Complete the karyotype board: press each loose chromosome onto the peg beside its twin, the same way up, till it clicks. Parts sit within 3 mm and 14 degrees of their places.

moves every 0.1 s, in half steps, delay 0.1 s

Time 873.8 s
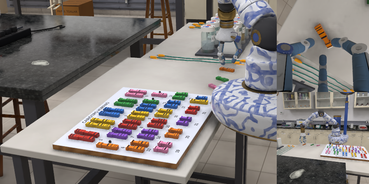C520 R591645736500600500402500518040t500472647i524514647m476514646e574539670

R496534499
R500534500t500503500i498498500m502499500
R502528499t500509500i493495500m507496500
R500516500t500505500i497498500m503498500
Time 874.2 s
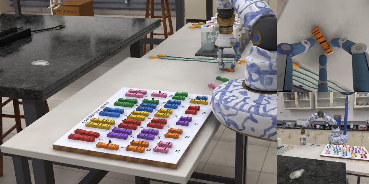C520 R591652736500600500402500518038t500474647i523513647m477514647e573542672

Rt500504498i494497498m506497498
Rt500504498i494497498m506497498
R500502500
hold
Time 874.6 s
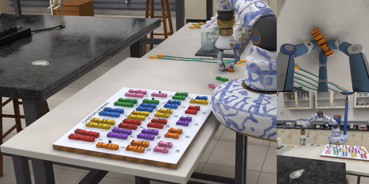C520 R591653736500600500402500518022t500481645i517509645m484510645e574543672

hold
R500480500
R497460499
R488446483
R477444466
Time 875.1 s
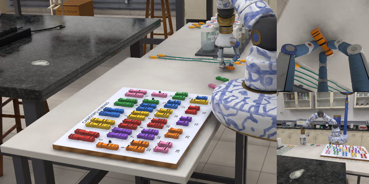C520 R591649736500600500402500518021t500482645i516509645m484509645e574541671

R459452440500498500500e473446444
R443466418498496501500
R431482402498494501500
R427494397499494498500
